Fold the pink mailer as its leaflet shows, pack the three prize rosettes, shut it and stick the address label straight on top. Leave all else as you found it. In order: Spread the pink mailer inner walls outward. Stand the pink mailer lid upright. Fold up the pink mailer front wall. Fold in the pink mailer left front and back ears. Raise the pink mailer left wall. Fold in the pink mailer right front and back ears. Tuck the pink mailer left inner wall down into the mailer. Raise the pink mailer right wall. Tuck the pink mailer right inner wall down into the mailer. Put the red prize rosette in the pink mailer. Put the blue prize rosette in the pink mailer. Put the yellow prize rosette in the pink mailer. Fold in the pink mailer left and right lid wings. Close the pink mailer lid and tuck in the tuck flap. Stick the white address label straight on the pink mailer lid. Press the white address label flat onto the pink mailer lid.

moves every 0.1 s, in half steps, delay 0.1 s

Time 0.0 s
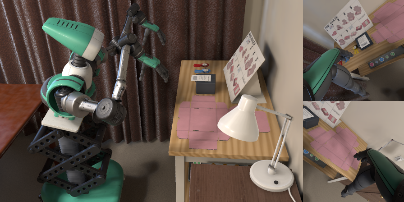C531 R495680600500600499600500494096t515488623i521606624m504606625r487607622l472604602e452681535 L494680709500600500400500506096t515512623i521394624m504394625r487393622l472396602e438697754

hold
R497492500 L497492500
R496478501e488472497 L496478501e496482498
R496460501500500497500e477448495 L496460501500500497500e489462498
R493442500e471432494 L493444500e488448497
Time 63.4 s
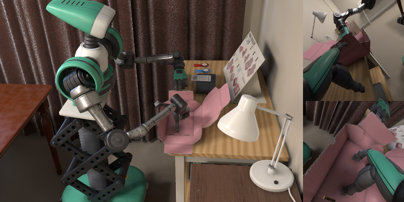C531 R523746601501600501515499599090t515492624i523597626m506598624r490541565l478540559e455715530 L525735659501594465500535594096t515505625i526357596m505340593r490460566l478461560e451710724

L491480546514478502500m498510511
L503464522518492502500m500501501
L520446498521506502500m501496495
L532436480525516504500
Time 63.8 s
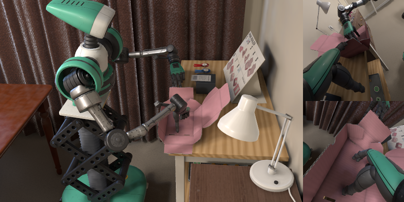C531 R523746601501600501515499599090t515492624i523597626m506598624r490541565l478540559e455715530 L523730669504597474487526596096t515505625i526357597m504352608r490460566l478461560e445704731

L534436476525518504500m500495493
L531444478521518502500m500498497
L521464485514512502500m500499499r500500501
L511484492506506501500m500501501
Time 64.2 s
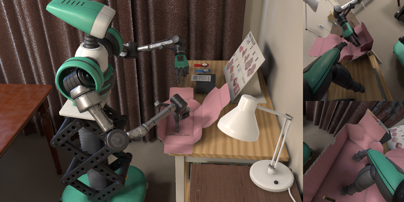C531 R523746601501600501515499599090t515492624i523597626m506598624r490541565l478540559e455715530 L528718666501600491498509600096t515505625i526357596m504346600r490460566l478461560e461698730

hold
L504502499m500500501
hold
R498530494 L505500497t500499499i499515514m501522517
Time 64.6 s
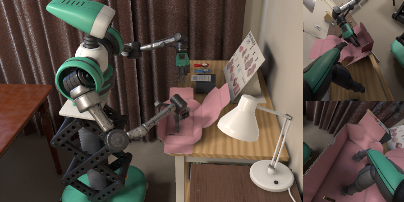C531 R523746601501600501515499599090t515492624i523597626m506598624r490541565l478540559e455715530 L529715665500600493501507600096t515505625i526357596m504346601r490460566l478461560e464697728

R498510494 L505498489503502500500t500494500i497553529m502556524
R498484494497500502500 L505494479504504499500t500490500i498554525m502554518
R498466497 L506490467506506501500t500489500i499538511
R498456494t500503501i500499500 L503486459506508501500t500490499i499518501m500511500
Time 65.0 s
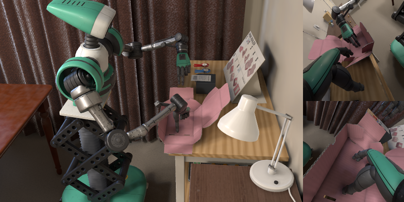C531 R523745600500600500515500599088t515495624i523598626m506599625r490541565l478540559e455715530 L530715663500600495502505600085t515499625i524402624m506396625r490460566l478461560e466697727

R493472473t500499500i500500499m500501500r500500501l501500501 L498486452506508501500t500495499i500506500m500509500
R492490444503502500500 L497490448504506499500t500494500i500505500m500512500
R487502413i500501500 L496494436504504499500m500512500
R486506394501502502500 L495500427503504500500t500493500m500499500r500500499
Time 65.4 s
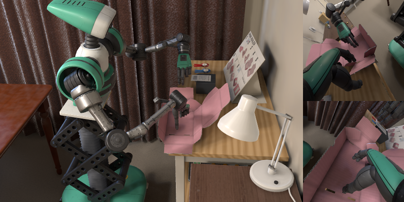C531 R522739595501600500516500599087t515496625i523598625m506599625r490541565l479540559e454713526 L530712655500600498507502600058t516489624i524419625m506413625r490460566l478461560e472698722

R485506386501502502500 L493504419t500484498i499507499m500501499r500500497l501499498
R483506384501502502500 L491508415500500500500t499500500i500501500m500502500r499500500l501500500
R482504385501502502500 L492508413i500498500m500505500r500500501
R480504389500502500500 L490510414t500508501i500496501
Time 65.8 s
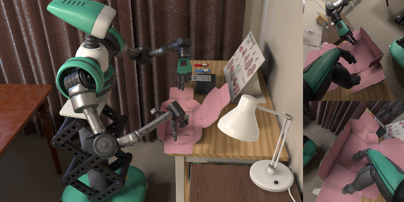C531 R519740573500600502517498598088t515495625i523598626m506599625r490541566l479540559e444709515 L529713639500600500509500600042t515478624i523424625m506417625r490460565l479461559e479700713

R463506404500502497500 L491512415m500502500
R443508420500504497500 L492520420
R416508444500504493500 L493540436
R398508464499504491500e382428445 L495562455
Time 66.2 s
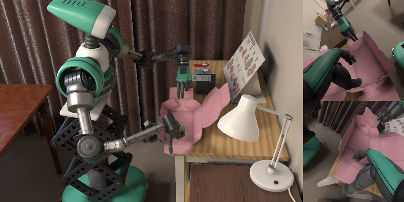C531 R512741553502600502519497598088t515495625i523598626m506599625r490541566l479540559e430704505 L527715622500600500508500600050t515485625i523420626m506420625r490460566l479461560e484703703

R399508486499502491500e393412451 L494578475
R411506500499500496500e410436474 L496582488
R420508508500500497500e417490508 L497584492
R426510514e420520525 L500586493
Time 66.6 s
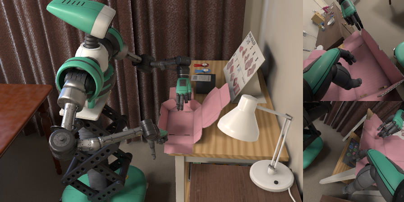C531 R493742549508600502521496598089t515495625i523598626m506599625r490541566l479540559e409690496 L526729615500600500508500600050t515485625i523420626m506421625r490460566l479461560e481708700

R437510515e435522527 L500578493
R463506510 L498556497
L499534498
R500500500 L501520502
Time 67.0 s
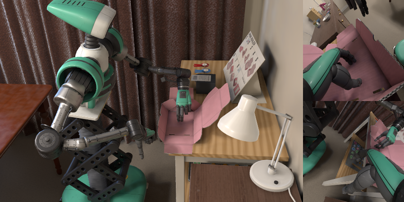C531 R481743552509600502521496598089t515495625i523598626m506599625r490541566l479540559e396693501 L525744614500600500508500600050t515485625i523420626m506421625r490460566l479461560e478712700

L501520502
hold
hold
Lt499499500
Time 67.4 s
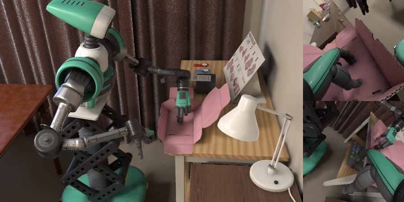C531 R480743552509600502521496598089t515495625i523598626m506599625r490541566l479540559e396693501 L525745613500600499508501600050t516486624i524421625m506421625r490460566l479461560e477712699

hold
Lm500499501
R506500501 Li500499500
hold
Lt498498500
hold
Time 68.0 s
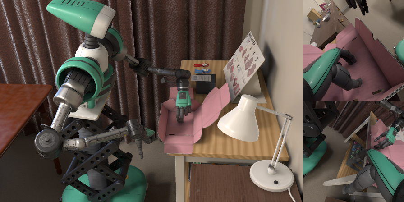C531 R481743552509600502521496598089t515495625i523598626m506599625r490541566l479540559e396693501 L525745613501600499508501600050t516487624i524421625m506421625r490460566l479461560e477712699

Lm500498501
hold
L501522504
L501524504t498497500
hold
Li500499500
Lm499498501
hold
Lt497497500
hold
Lm500498501
R505500504 L501526502
R514500517 Li500499501
R524500534500498500500
